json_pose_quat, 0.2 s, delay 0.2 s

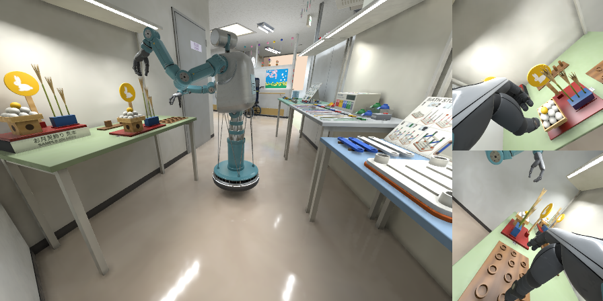R 582 56 876, -5 35 -94, 18 92 34, 96, tips 15 -9 124, 21 103 125, 4 103 125. L 463 525 1117, 3 4 -100, -100 -9 -4, 27, tips 15 -26 124, 21 -67 126, 5 -68 125. Base. Camera -399 1426 1036, 31 -88 -37, -95 -33 -1
{"right": {"position": [0.582, 0.056, 0.876], "rotation": [0.041, -0.086, -0.980, -0.175], "gripper": 0.096, "thumb": [0.015, -0.009, 0.124], "index": [0.021, 0.103, 0.125], "middle": [0.004, 0.103, 0.125]}, "left": {"position": [0.463, 0.525, 1.117], "rotation": [0.026, -0.738, 0.675, 0.002], "gripper": 0.027, "thumb": [0.015, -0.026, 0.124], "index": [0.021, -0.067, 0.126], "middle": [0.005, -0.068, 0.125]}, "base": [0.000, 0.000, 0.000]}

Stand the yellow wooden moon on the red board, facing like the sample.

{"right": {"middle": [0.004, 0.104, 0.125]}, "left": {"position": [0.375, 0.535, 1.104], "rotation": [0.021, -0.737, 0.675, 0.002], "index": [0.021, -0.068, 0.126]}}
